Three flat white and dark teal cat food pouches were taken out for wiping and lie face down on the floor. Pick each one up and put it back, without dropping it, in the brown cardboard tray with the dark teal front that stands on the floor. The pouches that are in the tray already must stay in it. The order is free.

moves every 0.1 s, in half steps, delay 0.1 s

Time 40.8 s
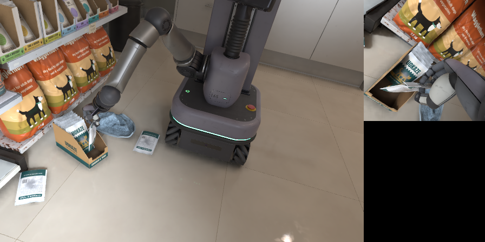C537 R436665446500600500422500562000t511525590i517536589m505538553r492536547e490564469

R497528497500544500500
R495526496500546500500
R495524496500544500500
R496526499500538500500
R493530502500532500500
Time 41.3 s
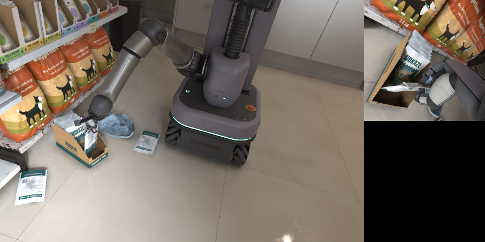C537 R435671445500600500444500583000t511525590i517536589m505538553r492536547e486572464

R493534502500522500500e478538489
R492538503500514500500e478536492
R488538508
R481536513
R474532518
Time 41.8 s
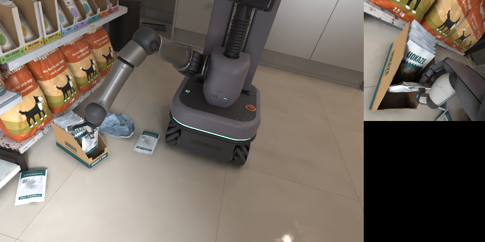C537 R433679446500600500456500590000t511525590i517536589m505538553r492536547e482580461

R469526521499498502500
R468518522
R468510522
R473506519
R480504514
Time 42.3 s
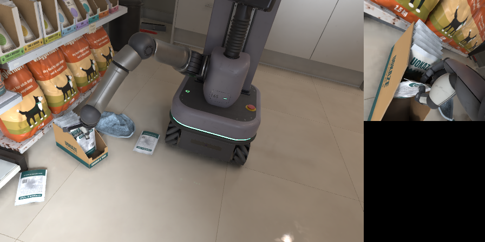C537 R427684450500600499455501589000t511525590i517537589m505538553r492536547e478584462

R488502508
hold
hold
hold
hold
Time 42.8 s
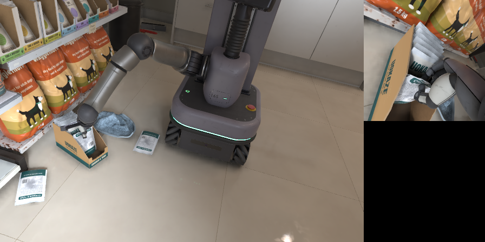C537 R425684452500600499455501589000t513526589i517539591m505538553r492536547e477585463

hold
hold
hold
hold
hold
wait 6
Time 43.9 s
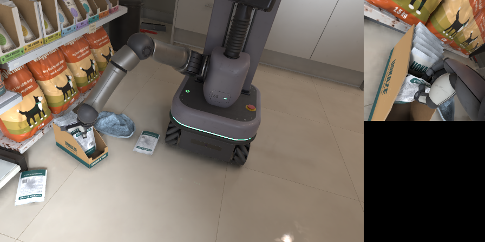C537 R425684452500600499455501589000t513526589i517539591m505538553r492536547e477585463

hold
hold
hold
hold
hold
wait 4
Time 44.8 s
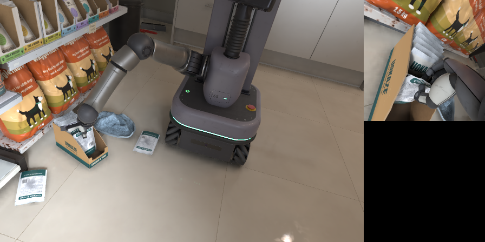C537 R425684452500600499455501589000t513526589i517539591m505538553r492536547e477585463

hold
hold
hold
hold
hold
hold
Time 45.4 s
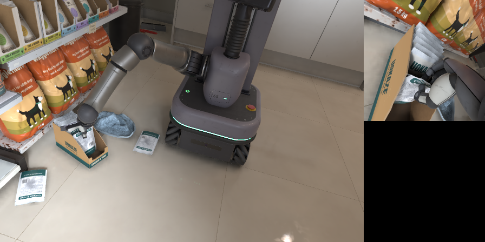C537 R425684452500600499455501589000t513526589i517539591m505538553r492536547e477585463

Rt502500501i501496497
Rt502492510i498508509m500499503r500499502
Rt502477516i495534516m500498506r500499504
Rt499467512i496548512m500499506r500497506
Rt501474505i498537503m500500504r500498506
R499498502t499485500i501526495m500501505r500499506
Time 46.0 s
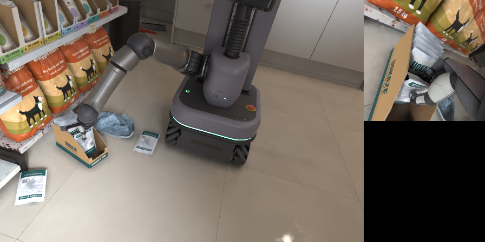C537 R425684451500600499455501589044t514500605i512575607m505536558r492534552e477585463

Rt499494499i502516495r500500503
Ri501514494
Ri501511495
hold
hold
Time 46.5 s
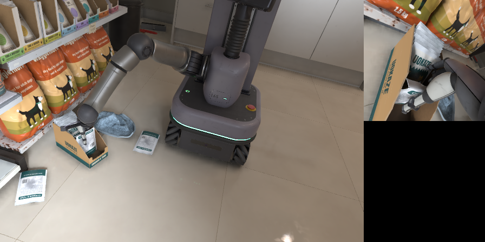C537 R425684451500600499455501589061t513490603i513590603m505537563r492533556e477585463

Ri500507497
R497496503
R497494503i499506497
R496486505i499505498
R496478505i499504498
R496466505
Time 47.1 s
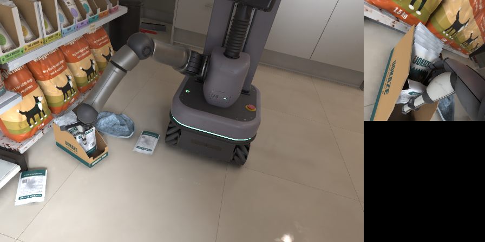C537 R425684452500600499455501589063t513490603i513594602m505537563r492533556e477585463

R496450502i500499500e503470518
R496440499500498500500i501499500e506464521
R497438492500492500500i501498501e509464521
R496448483503482500500i500498501e511472512
R492464472502472501500
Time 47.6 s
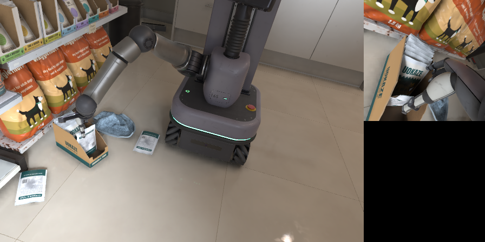C537 R424674452500600499454501589061t513490603i513590603m505537563r492533556e478579466

R487480463502462501500
R484490457500456500500
R482494453500452500500
R482496453502450501500
R483498452500450503500
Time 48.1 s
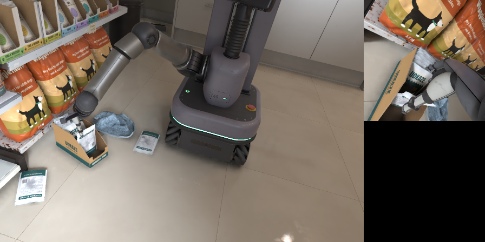C537 R421670445500600500433500574061t513490603i513589604m505537563r492533556e480577466

R484498454500450503500
R484498454499452502500
R484498454500452500500e492506503
R482500453500452500500e489508507
R482504453500450500500e488510505
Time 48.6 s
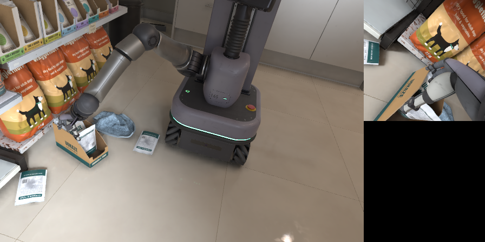C537 R418670435499600501411499546061t513490603i513589604m505537563r492533556e481577465

R482508453499450502500e489514501
R482514453499450502500e487518500
R484522454500450503500e484526497
R482528453500452503500
R484536454499452502500
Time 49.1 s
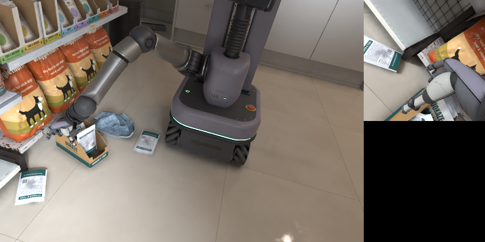C537 R414672425499600500401499512061t513490603i513589604m505537563r492533556e478581465

R482544453499452502500
R482550453499450502500
R482552453499450502500
R483550452499450502500
R484544454499452502500
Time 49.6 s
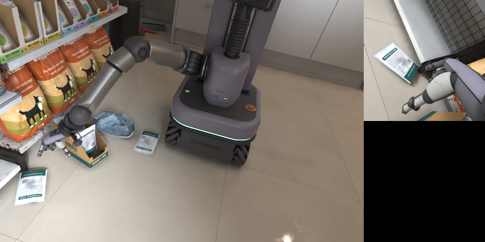C537 R410683414498600500404498473061t513490603i513589604m505537563r492533556e472593465

R482538456499454502500
R484530463499460502500
R486520473499470502500
R492510485
R497502495499492502500
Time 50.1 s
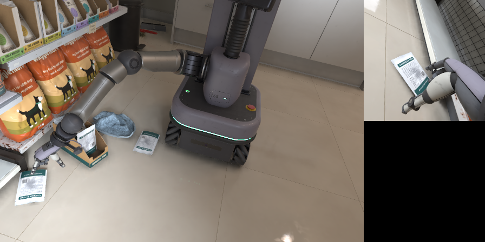C537 R407690406497600499415497447061t513490603i513589604m505537563r492533556e467606468

hold
R500498500
hold
hold
R500512500
R497530497500498500500
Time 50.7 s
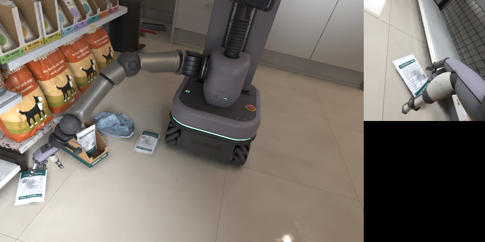C537 R406691406497600498417497445061t513490603i513589604m505537563r492533556e467606468

R495550496
R495560496
R496558499498498499500
R498544499
R503528500499500502500
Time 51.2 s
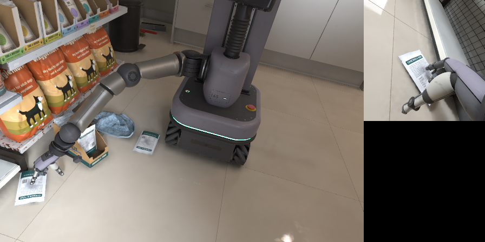C537 R406701405498600498417497444061t513490603i513589604m505537563r492533556e468616467

R507516498499502502500
R521508494500506500500
R535504493500512500500
R552500492501518498500
R562498492501522498500
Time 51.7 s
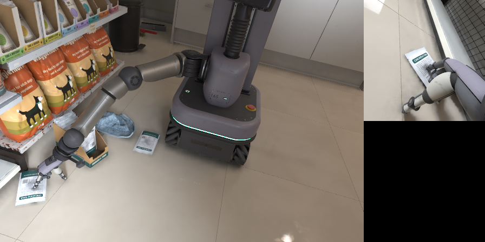C537 R410705404498600498415497447061t513490603i512590603m505537563r492533556e470618464

R566496493501526498500i501498501e557452436
R568494495500526500500e562458437
R569494493500528500500i501497501e562464445
R570494492500528500500e563470451
R572498490501528498500i501497501e563478457
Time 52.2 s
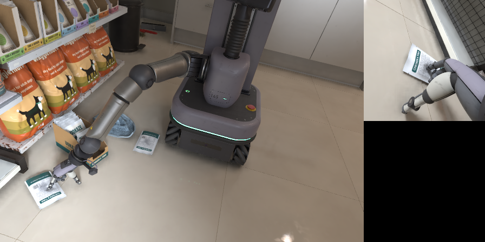C537 R423704402498600499407497463061t513490603i513590603m505537563r492533556e481608451

R570498492501526498500e554482465
R570498492501526498500
R572498493501526498500
R573498491500528497500i500497501
R573498494500528497500
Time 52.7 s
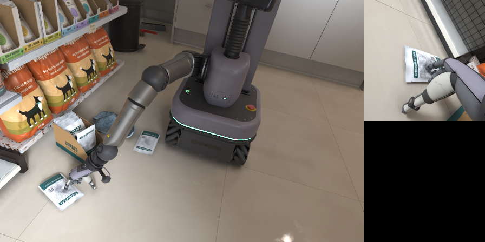C537 R438704401498600499402498481061t513490603i513589604m505537563r492533556e493604443

R573498494500528497500
R572498493501528498500
R572498493501528498500
R573498491501528498500
R574498497500528500500
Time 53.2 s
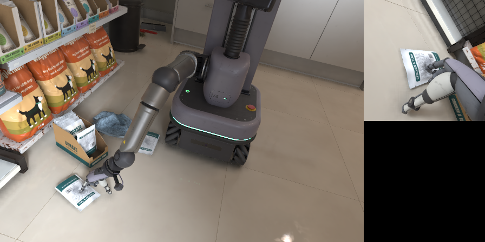C537 R453704399500600500400500502061t513490603i513589604m505537563r492533556e502602440

R571498503500528500500e531492492
R569500512500528500500i500497500
R568500519500528497500
R567498523500528497500i500496501
R567498526500530500500i499495501
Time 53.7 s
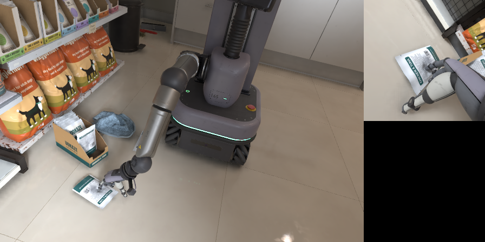C537 R467704401500600500402500522060t513490603i514588603m505537563r492533556e509600437

R564496526500530500500i499494502
R560492522500528500500i499493502
R547480516501526498500i500494502
R529468509501524498500i500494501
R507456501500524500500i500499500
